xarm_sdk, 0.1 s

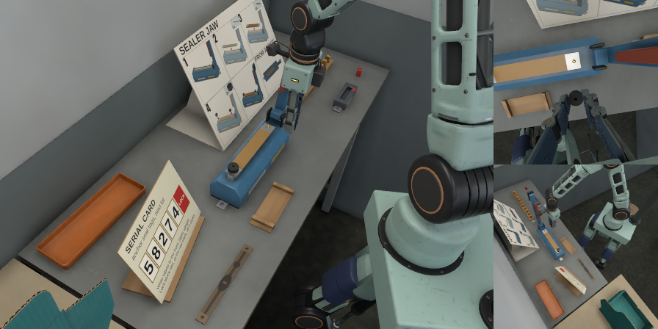R 247 -367 143, -1 0 -100, -33 -94 1, 25. Base. Camera 359 462 841, -1 -69 -72, -99 -7 8
arm.set_servo_cartesian([247.4, -367.5, 142.8, 179.6, 0.4, -19.4])
arm.set_gripper_position(152)
base.move(0.0, 0.0, 0.0)

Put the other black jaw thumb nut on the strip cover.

arm.set_servo_cartesian([266.9, -379.4, 145.8, 179.6, 0.4, -10.9])
arm.set_gripper_position(93)
base.move(-0.1, 0.2, 0.0)
